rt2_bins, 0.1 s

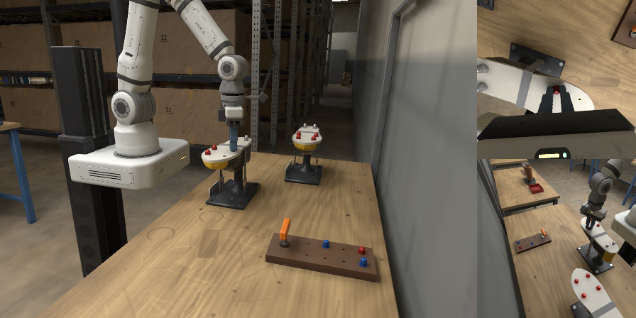R 426 -40 197, 1 0 -100, 40 -92 0, 13. Camera 717 -894 442, -29 91 -30, 95 31 0

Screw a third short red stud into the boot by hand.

0 128 128 128 128 128 128 190
